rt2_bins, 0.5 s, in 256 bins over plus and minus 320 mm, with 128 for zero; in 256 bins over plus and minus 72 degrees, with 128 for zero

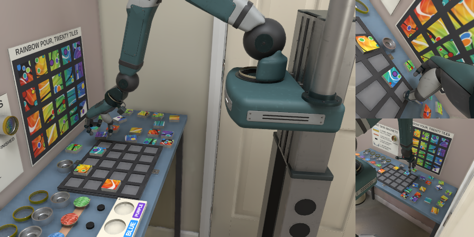R 584 -84 73, 1 -17 -99, 100 4 0, 33, tips 15 14 124, 15 79 125, 6 44 73. Base. Camera 227 899 593, 7 -91 -41, -100 -9 2

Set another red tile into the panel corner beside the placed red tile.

0 129 80 126 119 128 118 168 128 128 128 128 128 128 128 128 128 128 128 128
